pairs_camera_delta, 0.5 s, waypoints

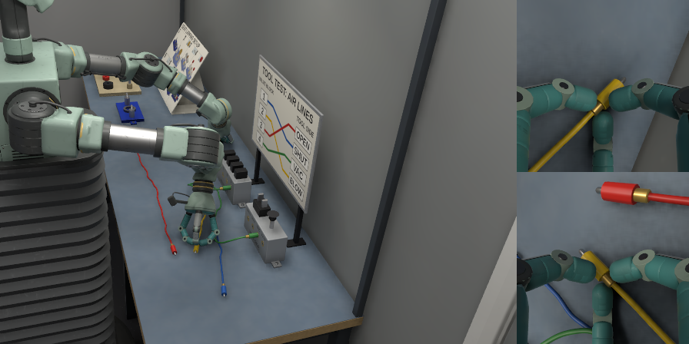R -174 206 1499, -10 98 -15, -2 15 99, 14, tips 0 -15 133, 14 7 133, -13 7 133. L -151 -135 2067, -5 32 94, 8 -94 33, 13, tips 0 14 133, 12 -7 133, -13 -7 133. Base. Camera 974, 9 -85 -52

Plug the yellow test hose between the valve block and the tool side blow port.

R: position x=-1 y=+5 z=+3 rotation rx=+0.0 ry=-0.1 rz=+0.0 grip=-8 thumb thumb_x=+0 thumb_y=+2 thumb_z=+0 index index_x=-6 index_y=-3 index_z=+0 middle middle_x=+4 middle_y=-2 middle_z=+0 | L: position x=-1 y=+5 z=+2 rotation rx=-0.1 ry=+0.1 rz=+0.2 grip=-13 thumb thumb_x=+0 thumb_y=-5 thumb_z=-3 index index_x=-8 index_y=+5 index_z=-4 middle middle_x=+7 middle_y=+4 middle_z=-4 | base forward=+0 left=+0 turn_left=+0.0
